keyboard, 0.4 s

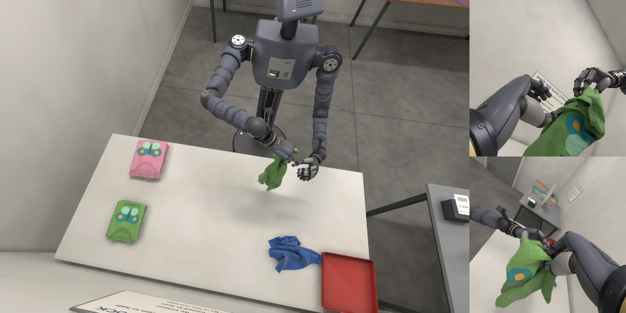R 214 825 381, 17 98 -6, 93 -18 -33, 2, tips 17 37 126, 21 55 127, 4 53 127, -13 47 122, -28 49 109. L 288 903 359, -96 -18 -22, -29 56 77, 33, tips 15 -23 124, 21 -71 125, 4 -72 125, -12 -72 122, -27 -74 109. Base. Camera 1298, 0 91 42, 100 -1 0

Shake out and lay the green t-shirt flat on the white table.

R> x2 L> a20 r3 x1
